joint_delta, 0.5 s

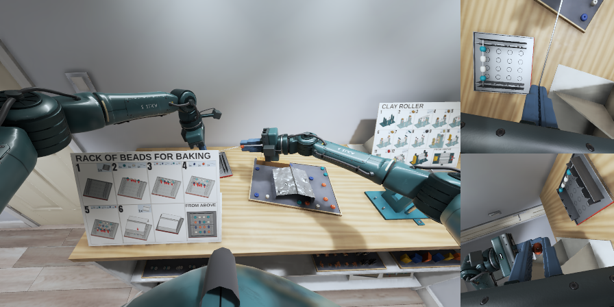R joints 64 42 -79 78 -30 33 8, 590 -76 194, 34 90 -27, -14 -23 -96, 16. L joints 96 17 -110 62 -67 68 -46, 582 71 170, 2 -21 -98, -100 -7 0, 1. Torso joints 485. Base. Camera 114 -4 571, 76 -3 -65, -4 -100 0

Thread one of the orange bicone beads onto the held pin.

R501482494498494480505497 L500500500500500500500499 B500500500
